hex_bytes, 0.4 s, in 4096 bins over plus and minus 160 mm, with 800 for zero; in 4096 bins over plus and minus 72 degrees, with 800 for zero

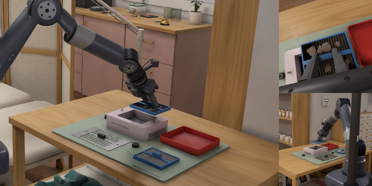R 75 554 1657, 40 79 47, 76 0 -65, 31. Camera 688, 2 30 95, 100 -6 0

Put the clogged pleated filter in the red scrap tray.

864CBA8DD80680C803C2C
